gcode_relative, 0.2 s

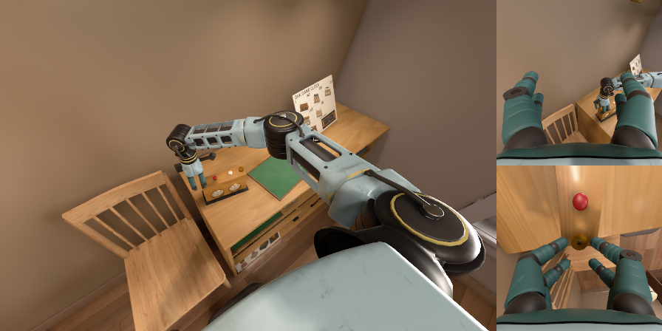R 556 -90 131, 0 0 -100, -99 14 0, 30, tips 18 -23 131, 19 23 131, -19 23 131, -19 -22 131. L 436 198 561, 79 -60 -14, -61 -79 -1, 112, tips 19 66 131, 19 -66 131, -19 -66 131, -19 66 131. Base. Head -33 48. Camera 119 -42 673, 55 -37 -75, -55 -83 0

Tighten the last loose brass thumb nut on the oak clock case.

T1 G91 G1 X-7.5 Y-1.8 Z-0.6 A0.0 B0.0 C23.0 S30.2
